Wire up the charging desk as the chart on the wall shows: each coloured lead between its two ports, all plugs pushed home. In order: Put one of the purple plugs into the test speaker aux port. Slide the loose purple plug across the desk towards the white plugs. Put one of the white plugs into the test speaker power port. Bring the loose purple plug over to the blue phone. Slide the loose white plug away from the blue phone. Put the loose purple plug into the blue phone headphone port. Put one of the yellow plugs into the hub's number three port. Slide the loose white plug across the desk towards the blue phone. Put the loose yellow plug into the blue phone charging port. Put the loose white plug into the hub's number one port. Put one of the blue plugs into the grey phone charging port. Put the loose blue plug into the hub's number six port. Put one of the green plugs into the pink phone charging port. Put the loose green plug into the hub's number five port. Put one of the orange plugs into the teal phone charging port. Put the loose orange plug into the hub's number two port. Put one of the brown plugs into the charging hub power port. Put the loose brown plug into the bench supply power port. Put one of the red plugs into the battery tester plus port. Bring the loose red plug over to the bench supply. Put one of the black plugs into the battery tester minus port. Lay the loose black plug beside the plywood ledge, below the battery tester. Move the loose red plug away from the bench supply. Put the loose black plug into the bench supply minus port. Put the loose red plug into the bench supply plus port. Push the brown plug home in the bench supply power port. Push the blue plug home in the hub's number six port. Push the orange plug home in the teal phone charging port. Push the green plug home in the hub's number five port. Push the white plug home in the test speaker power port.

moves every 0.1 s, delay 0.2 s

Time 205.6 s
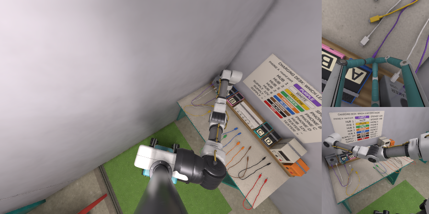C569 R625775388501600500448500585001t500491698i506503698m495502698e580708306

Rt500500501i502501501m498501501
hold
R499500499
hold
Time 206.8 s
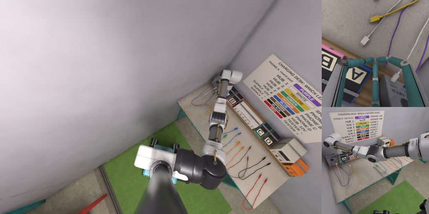C569 R625775388501600500448500585006t500490700i508505699m492505700e580708306

R489493493500493496500t500494500i506504500m494503500
R486492493499488493500i505503500m495503500
R487493493499483491500
R488494495499480489500
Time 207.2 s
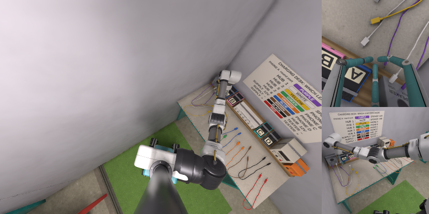C569 R623774386505600500443502582018t500485700i513508699m487507700e579712304

R489496494499479488500
R488496495499479488500
R489496494499479488500
R489496495499479488500
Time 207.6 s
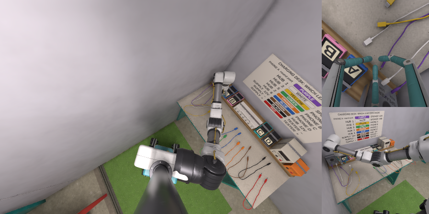C569 R620772385518598502426512566019t500484700i514508699m486508700e578719298

R489497494499479488500
R489497494499479489500
R488497494499478489500
R489497494499478489500
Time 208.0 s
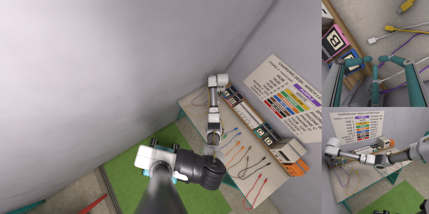C569 R618770384530595507415524547019t500484700i514508699m486508700e579725291

R489498494499479488500
R489498494499479488500
R489499494499479488500
R488499494499479488500
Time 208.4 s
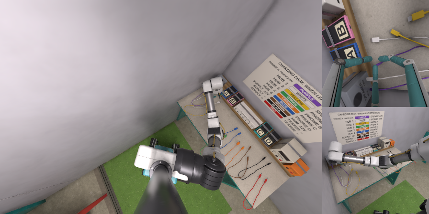C569 R615769383540590514410536524019t500484700i514508699m486508700e582729284

R489499494499479488500
R489499494499479489500
R490498494499479489500
R489499494499479489500
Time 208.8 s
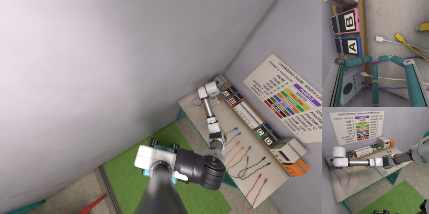C569 R613768382547585524413548502019t500484700i514508699m486508700e586731276

R489499494499478488500
R489500494499478488500
R490500494500478488500
R490500494499479489500
